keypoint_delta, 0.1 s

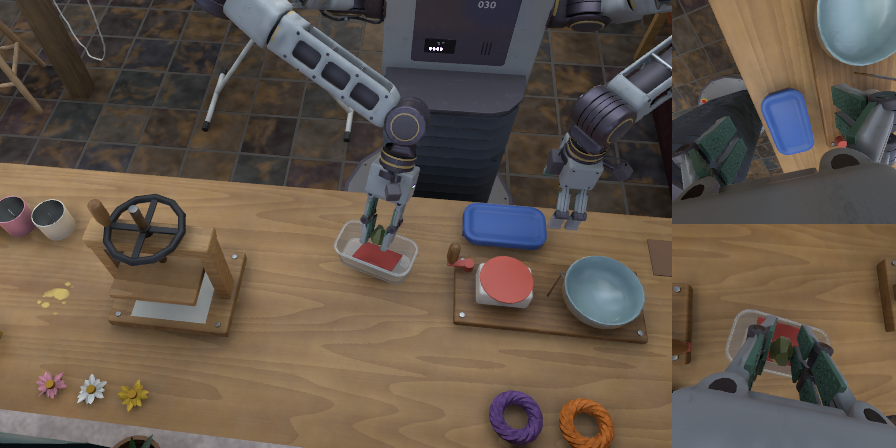R 50 954 580, -21 86 -47, -91 0 42, 29. L 397 925 632, -1 100 0, -12 0 -99, 112. Camera 1913, -3 84 54, 100 3 0

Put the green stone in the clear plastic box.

R502523505489495496504495489 L500501500500499500500499500
